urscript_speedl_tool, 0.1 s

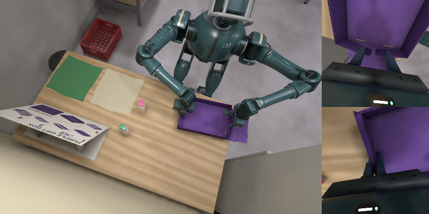R 175 1039 357, 0 100 0, 98 0 -22, 10. L 451 999 296, -1 100 0, 22 1 98, 57. Base. Camera 1883, 5 94 35, 100 -5 0

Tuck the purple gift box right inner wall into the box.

speedl(in_tool([-0.002, 0.000, 0.005, 0.00, 0.00, 0.00]), a=5) # right
rq_move(237) # right
speedl(in_tool([0.000, 0.000, 0.000, 0.00, 0.00, 0.00]), a=5) # left
rq_move(123) # left
set_base([0.000, 0.000, 0.00])
